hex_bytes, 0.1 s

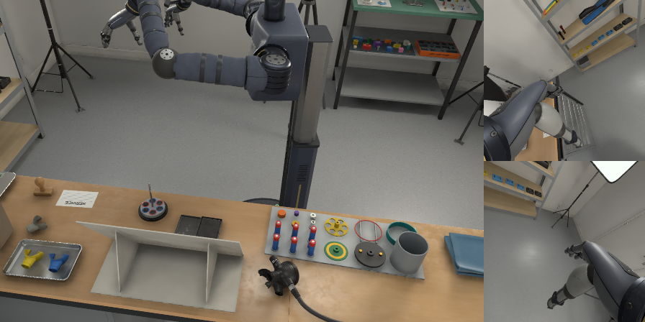R -294 879 1937, 0 100 0, -69 0 73, 96, tips 15 -12 123, 21 106 124, 4 106 125, -13 107 122, -28 104 102. L -412 721 1462, 0 100 0, 100 0 6, 96, tips 15 12 123, 21 -106 124, 4 -106 125, -13 -107 122, -28 -104 102. Base. Camera 1112, 2 66 75, 100 -3 0

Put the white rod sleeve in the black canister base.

800800800800800800000800800800800800800800800800800800800800800800800800800800800800000800800800800800800800800800800800800800800800951800801
